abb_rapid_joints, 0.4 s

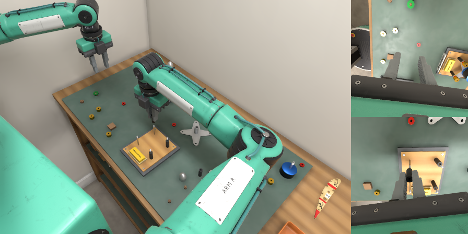R joints 80 5 -84 90 79 -96 85, 525 102 133, 0 0 -100, -2 -100 0, 11. L joints 87 65 -79 109 91 -98 -56, 540 367 217, 0 0 -100, 99 -17 0, 35. Torso joints 680. Base. Camera 109 -305 769, 54 40 -74, 61 -79 1
T_ROB_R: MoveAbsJ [79.8,4.9,-83.5,90.4,79.5,-95.6,85.4], vmax, fine, tool0;
T_ROB_R: g_MoveTo 11.4;
T_ROB_L: MoveAbsJ [86.8,64.9,-78.7,108.9,91.3,-98.3,-55.8], vmax, fine, tool0;
T_ROB_L: g_MoveTo 34.9;
Set_torso [679.9];
Set_base [0.0,0.0,0.0];

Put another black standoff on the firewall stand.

T_ROB_R: MoveAbsJ [78.7,5.1,-84.3,90.4,78.5,-94.7,85.3], vmax, fine, tool0;
T_ROB_R: g_MoveTo 0.1;
Set_base [0.0,-0.1,0.0];
